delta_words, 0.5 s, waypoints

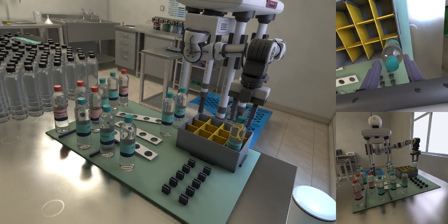R 276 311 648, 0 100 0, 83 0 -56, 47. Base. Camera 513, 5 43 90, 99 -11 0

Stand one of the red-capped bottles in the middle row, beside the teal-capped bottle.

R left 6 up 31 away 1 tipaway 0
